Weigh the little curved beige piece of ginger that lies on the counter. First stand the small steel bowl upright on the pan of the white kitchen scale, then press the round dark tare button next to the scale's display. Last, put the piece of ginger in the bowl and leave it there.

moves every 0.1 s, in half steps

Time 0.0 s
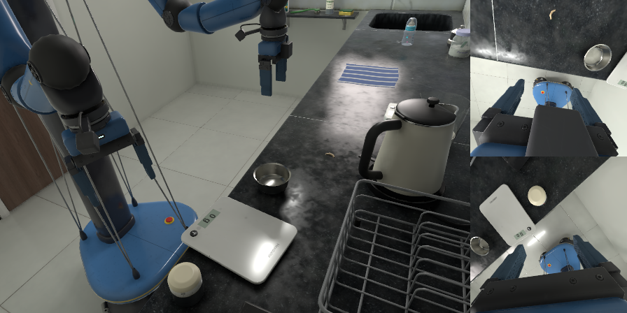C535 R444589357512599497416509447094e384558412 L522589458500600500454500411094e456544501

R500500500500500500460 L500500500500500500460
R509504509500502500460 L512494496498502496460
R523512524501506497460 L530484489494504492460
R542522544503512496460 L555474481489506487460
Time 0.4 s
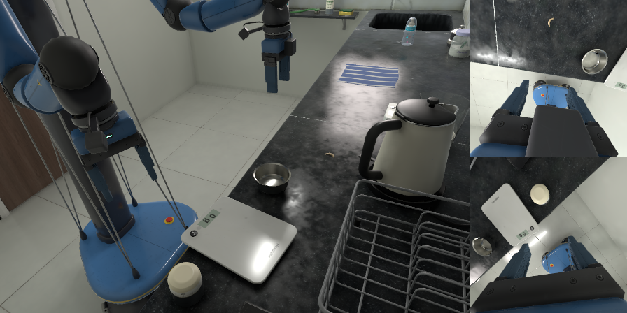C535 R448591361513599497414510450067e384558413 L526586456504600497452499412070e457543501

R561530559504516494460 L578464472486508480460
R572536569504518494500 L593456467484510477467
R574538573505520493500 L597452465483512475500
R574538573504522491500 L597452465485512474500
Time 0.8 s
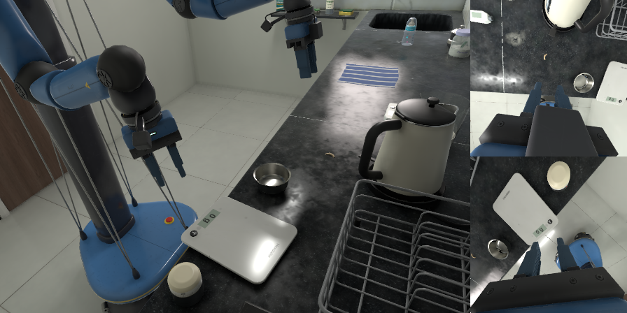C535 R463599376517598498408516464034e387559418 L547577448520597484445498417030e466535498

R574538573504520491500 L592454465485512474500
R574536573507520492500 L577460471487510478500
R574536573507520492500 L555470481491506482500
R577538573505520493500 L532484488495502489500
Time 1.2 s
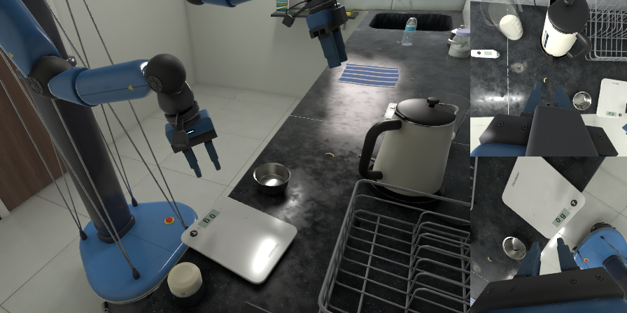C535 R480608392522597499405522479034e392557423 L562569443533591475439500420030e473526497

R577538573505520493500
R573536571507520492500 L502498499499500498500
R570534568507518492500 L498498501
R560528557505516493500
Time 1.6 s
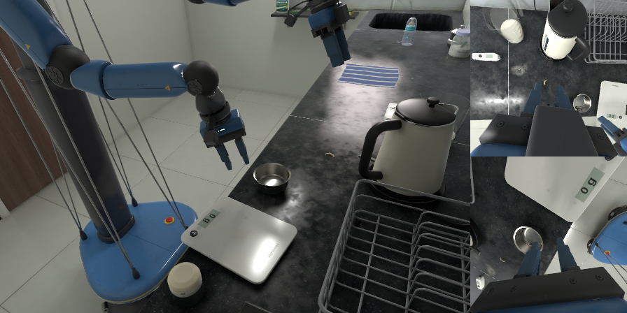C535 R494615406526596500404526493034e402553426 L562569443534591474439500420030e473525496

R543520541504512494500
R525510523503506496500
R509502509
hold
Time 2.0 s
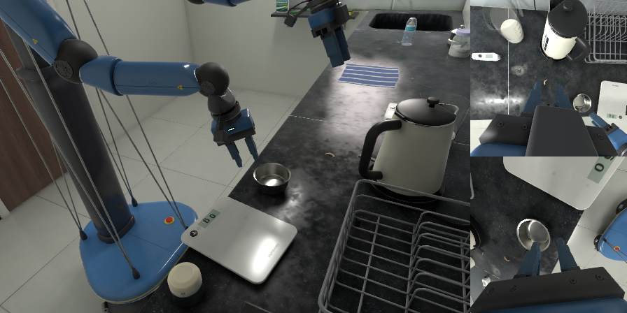C535 R501618412529596500404529499034e406551428 L562569443534591474439500420030e473525496

hold
hold
hold
hold
L500502500
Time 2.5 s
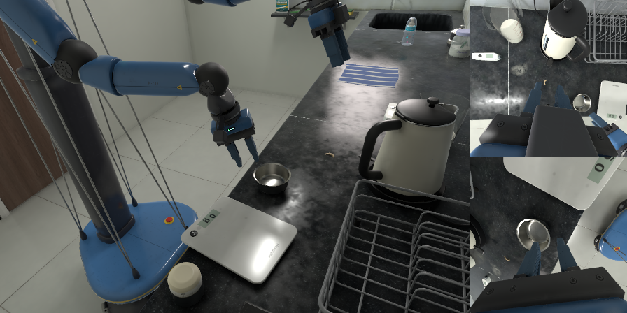C535 R501618412529596500404529499034e406551428 L562569443534591474439500420030e473525496

R500498500e500506500 L500506500e500506500
Re498512501 L500508500e500512500
Re498518501 L500512500e500516500
Re498520501 L500516500e500518500
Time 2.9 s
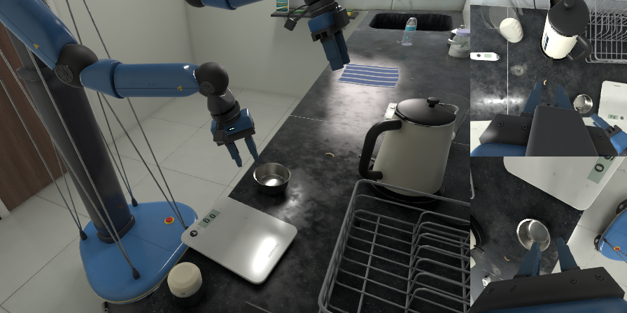C535 R501618412529596500404529499034e406553428 L562572443534591474439500420030e473527496

Re498522501 L498520501e500522500
R500498500e498526501 L498524501e500524500
Re498530501 L500528500e500528500
Re500532500 L500530500e500530500
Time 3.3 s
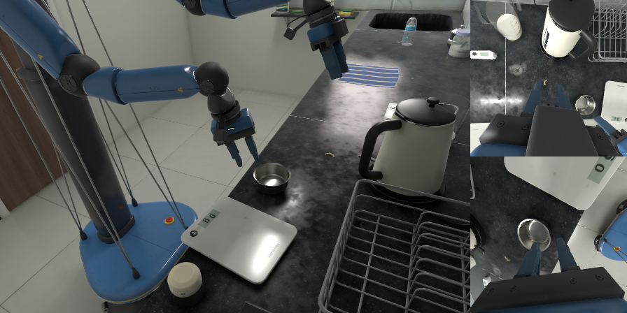C535 R501618412529596500404529499034e405559428 L562578443534591474439500420030e473533496

Re500534500 L500532500e500534500
Re500536500 L500534500e500536500
Re502538499 L498538501e500540500
Re502538499 L498538501e500540500
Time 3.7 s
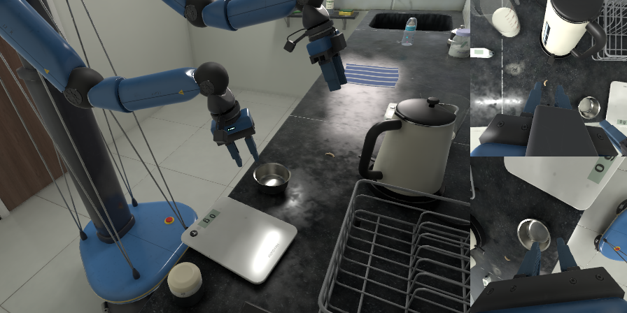C535 R501618412529596500404529499034e405567428 L562586443534591474439500420030e473541496

Re504538498 L500542500e500540500
Re504538500 L500542500e500540500
Re506536499 L500542500e500542500
Re506536499 L500542500e500542500
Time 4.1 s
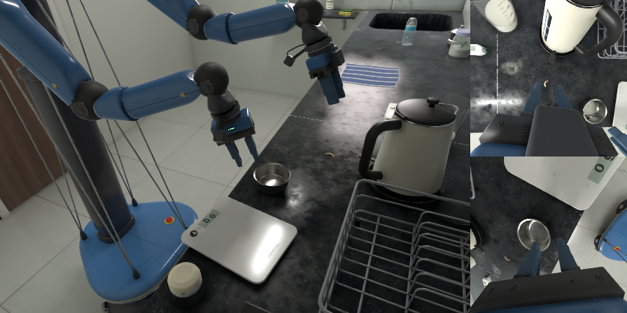C535 R501618412529596500404529498034e406575428 L562596443534591474439500420030e473550496

Re508536498 L498544501e500542500
Re508534498 L498544501e500542500
Re508534498 L500542500e500540500
Re508534498 L500542500e500540500
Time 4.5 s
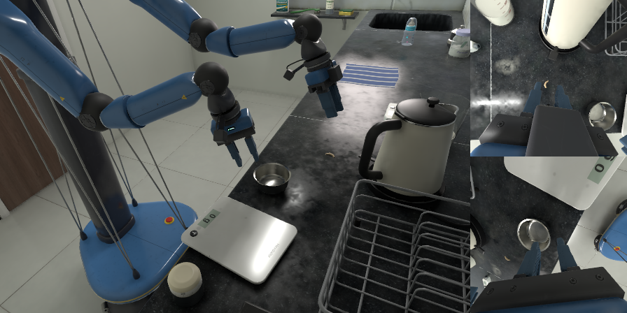C535 R501618412529596500404529498034e408583427 L562606443534591474439500420030e473559496

Re510534497 L500540500e500540500
Re510532497 L500538500e500540500
R500500500e512532496 L500536500e500540500
Re512532496 L498534501e500540500
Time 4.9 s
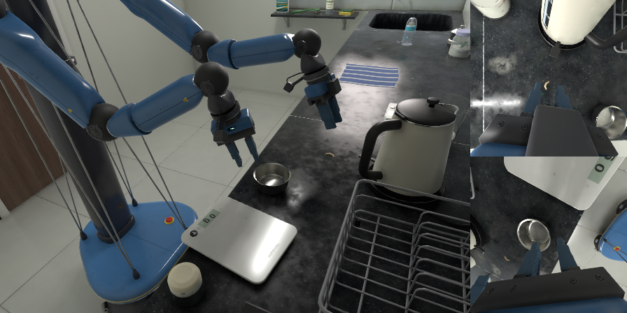C535 R501618412529596500404529498034e411591427 L562614443534591474439500420030e473568496

Re513530498 L498532501e500540500
Re513528498 L500530500e500536500
Re510524497 L500526500e502530499
Re508518498 L500520500e500522500
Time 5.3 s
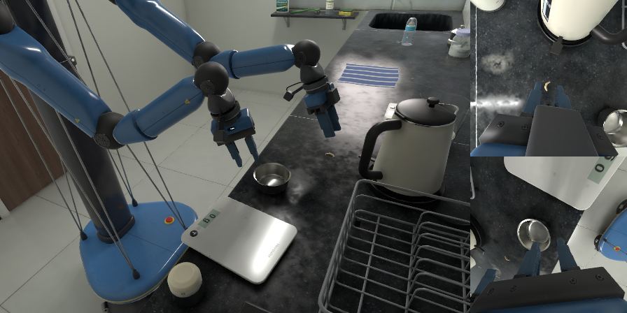C535 R501618412529596500404529499034e413597426 L562621443534591474439500420030e473576496

Re506514499 L498518501e500518500
L498516501e500516500
R498502501 L498512501e500512500
L500508500e500506500
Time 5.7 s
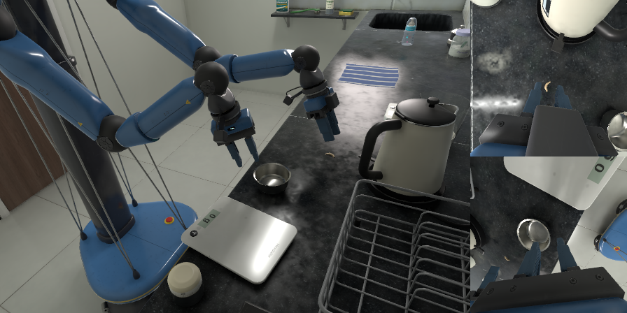C535 R501618412529596500404529499034e415599426 L562624443534591474439500420030e473580496

Le500504500
hold
hold
R507522501 L503520496500500500503
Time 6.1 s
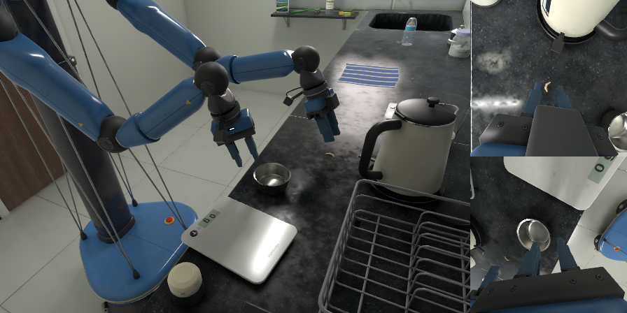C535 R501618412529596500404529499034e415599426 L562624443534591474440500420030e473580496

R513548500 L506542495
R516562501 L508554494
R519562502 L508554494
R516552501 L505544497
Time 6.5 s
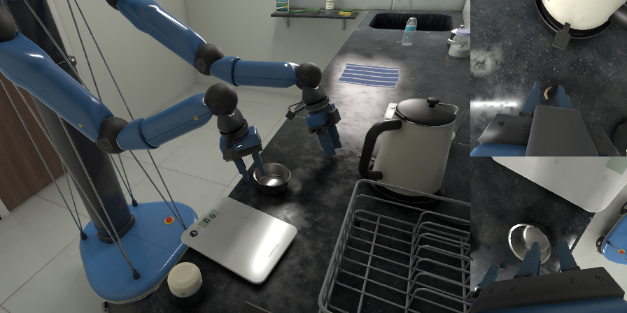C535 R505632412529596501404529498034e414600427 L564636441533591475439500420033e475578495

R509536500 L500528500
R503516501 L498512501
hold
hold
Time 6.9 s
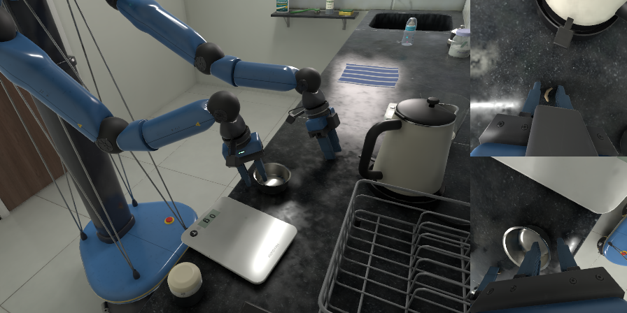C535 R506635412529596500404529498034e413601427 L564638441534590474440500420033e475577495

R502500499
R502500499500500500497 L498504501500500500497
R500500500
hold
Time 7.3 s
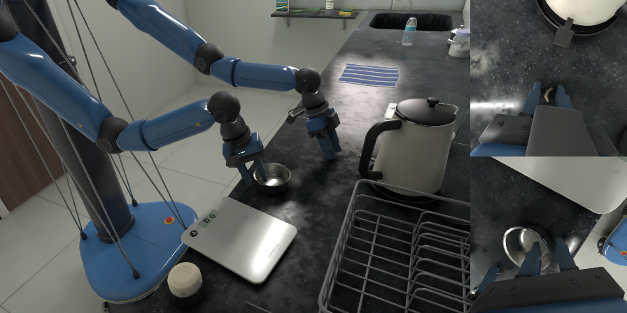C535 R506635412529596500404529498032e413601427 L564638441534590474440500420033e475577495

R500500500500500500497
L500504500501500502497
R500500500500500500497
L500504500500500500497
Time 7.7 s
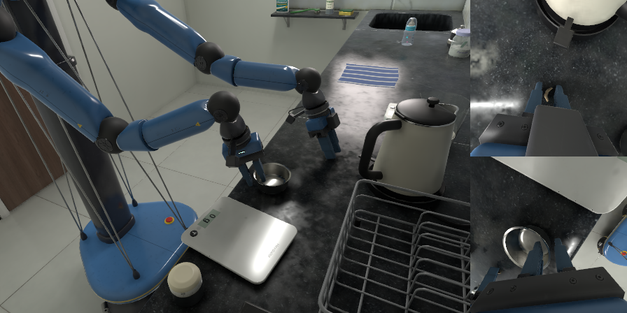C535 R506635412529596500404529498026e413601427 L564638441534591474440500420024e475577495

R500500500500500500497
L500504500500500500497
R502500499500500500497
L500504500500500500497
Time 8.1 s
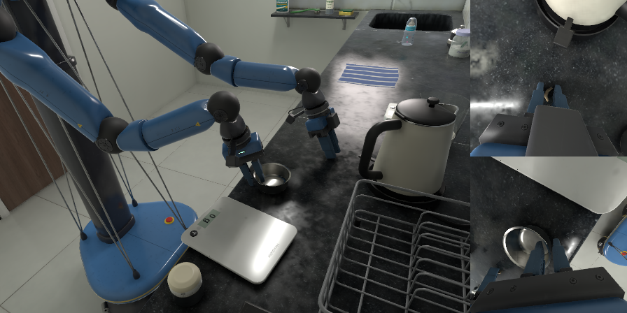C535 R506635412529596500404529498020e413601427 L564638441534590474440500420021e475577495

R500500500500500500497
L500504500501500502497
R500500500500500500497
L500504500500500500497
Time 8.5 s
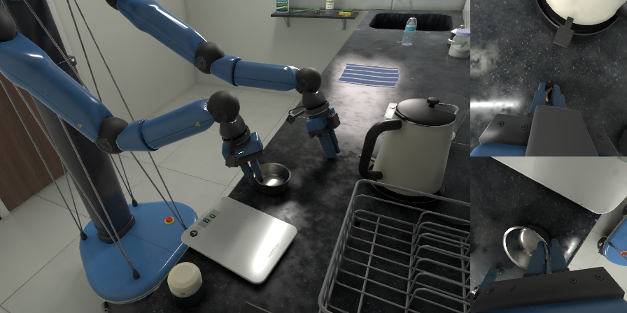C535 R506635412529596500404529498014e413601427 L564638441534591475440500420013e475576495

R502502499500500500497
L500504500500500500497
R500500500500500500497
L500504500500500500497
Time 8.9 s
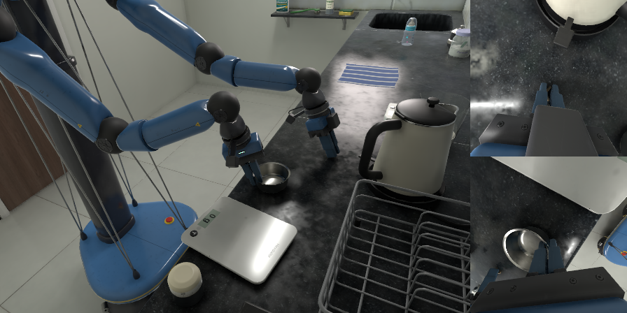C535 R506635412529596500404529498008e413601427 L564638441534591474440500420010e475577495

hold
R502496499 L500500500
R500474496500502500500 L497480499
R494450487500506500500 L496452496500502500500
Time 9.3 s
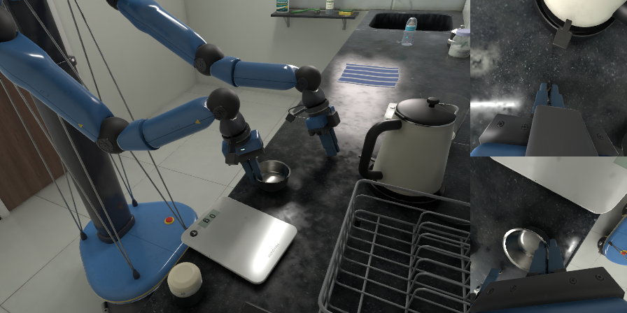C535 R506631412529596500404529500008e414600427 L564635441534591474439500420010e475578495

R478438460500516500500 L486422485500504500500
R460440428501526502500 L471406472500504500500
R448464405501534502500 L447418453500508500500
R442490393500538500500 L431442434501512502500
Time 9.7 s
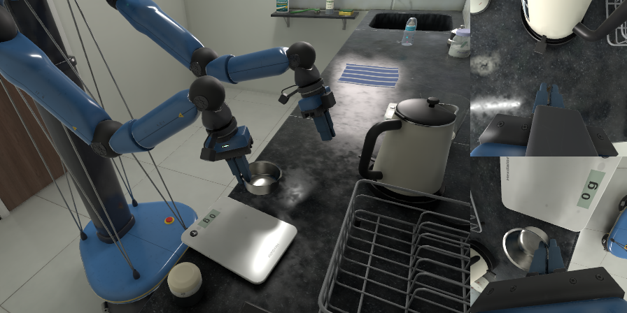C535 R496621395528596494406529520008e413600421 L555618433532591473435500424010e472580493

R441508391500540500500 L422470425503514501500
R446514397500538500500 L423490427503514501500
R461522426498528501500 L437500442500510500500
R476528456497516499500 L458500461498506501500
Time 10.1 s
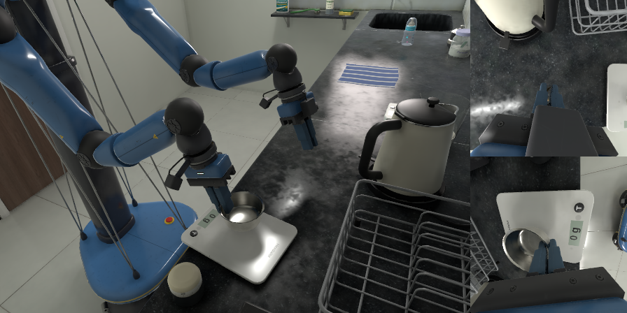C535 R486625375526596487414529542008e407603415 L540615419530591471429501430010e464582486

R490518480499508498500 L479500481
R498506496
L500500500500502500500
hold
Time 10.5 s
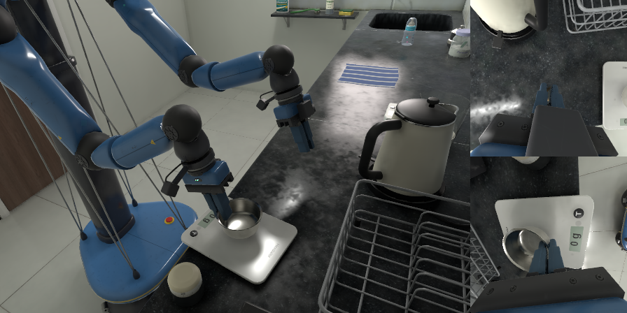C535 R486627374526596487415529544008e405604414 L539615417529591470428500431010e463582485

L499500503
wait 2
R500506500
R500514500 L500500500
R498518501
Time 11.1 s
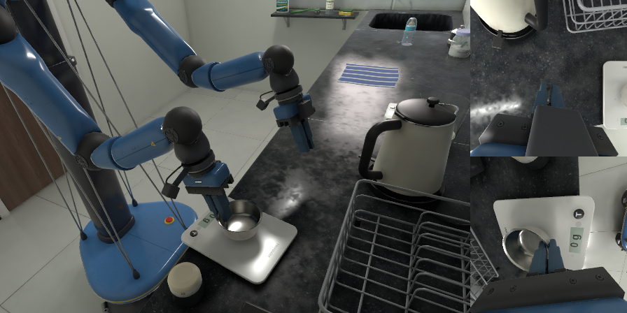C535 R485629374526596487415529544008e404604414 L539616417529591470428500431010e463583485

R500514500
hold
L500498500
hold
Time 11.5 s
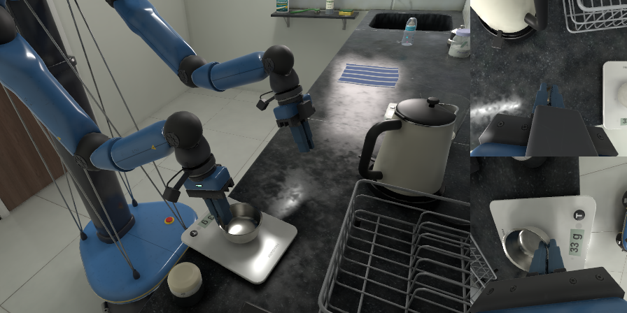C535 R486630374526596487415529544008e404604415 L539615417529591470428500431010e463583485

hold
R498500501500500500518
hold
hold
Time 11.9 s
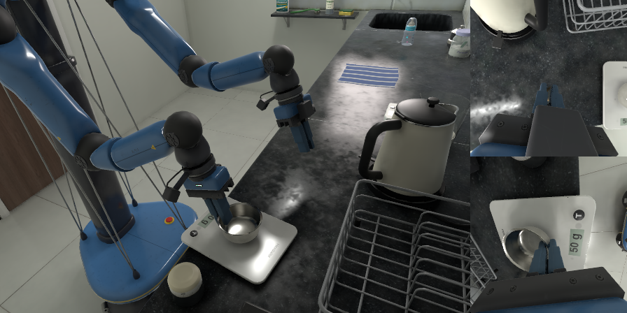C535 R485630374526596487415529544008e404605415 L539615417529591470428500431010e463583485

hold
R500500500
hold
R500496500
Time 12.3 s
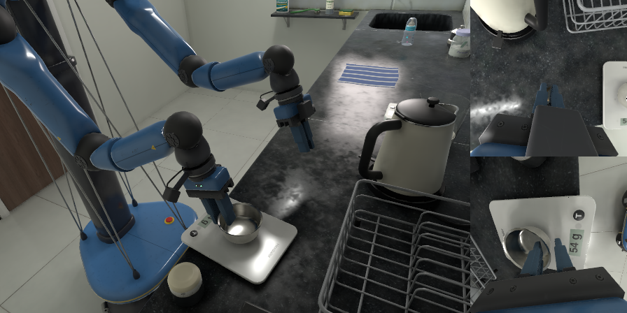C535 R485631374526596487415529544026e404605415 L539615417529591470428500431010e463583485

R495482503
R488464504
R471454496499500498500
R454456485497500495500
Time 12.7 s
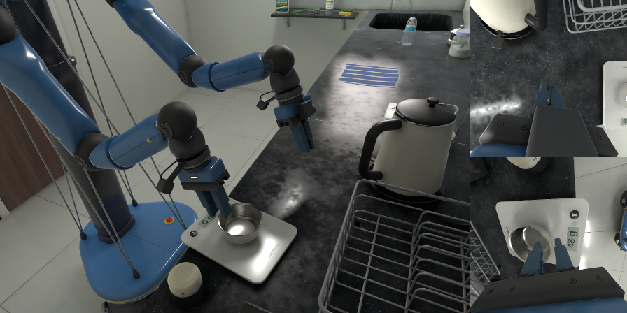C535 R482624374527595486415530544026e403605414 L539616417529591470428500431010e463583485

R444488472496500493500
R443524466496500493500
R463550476497500495500
R487558491
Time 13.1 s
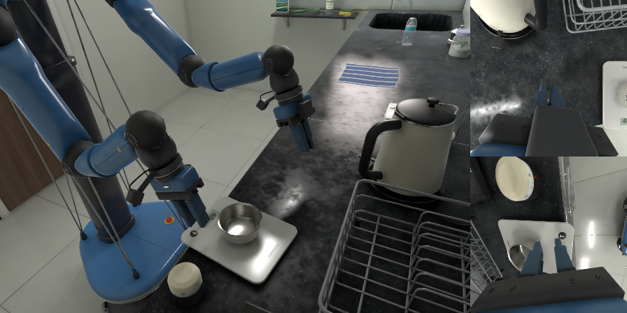C535 R472627368532593484417535543026e394610415 L539615417529591470428500431010e463583485

R497548499
R500532500 L497500499
R500514500 L480498483500502500500
R500508500 L461498462500506500500
